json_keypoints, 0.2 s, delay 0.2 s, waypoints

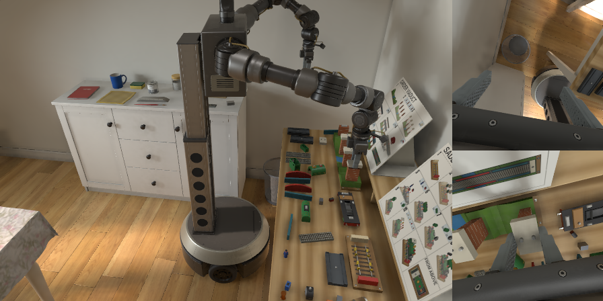R 583 -317 925, 0 0 -100, -13 -99 0, 35. L 482 441 1059, 0 0 -100, 0 -100 0, 110. Base. Camera 137 -1453 1716, -6 84 -54, 100 6 -3
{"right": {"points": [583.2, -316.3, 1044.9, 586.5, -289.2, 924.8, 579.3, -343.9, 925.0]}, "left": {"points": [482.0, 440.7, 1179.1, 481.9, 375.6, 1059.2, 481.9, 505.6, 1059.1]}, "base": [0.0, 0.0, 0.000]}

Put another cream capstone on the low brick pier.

{"right": {"points": [582.8, -317.9, 1034.0, 585.5, -294.5, 914.1, 579.9, -339.6, 913.9]}, "left": {"points": [481.6, 439.9, 1179.6, 481.6, 374.8, 1059.6, 481.5, 504.8, 1059.6]}, "base": [-0.1, 0.0, -0.001]}
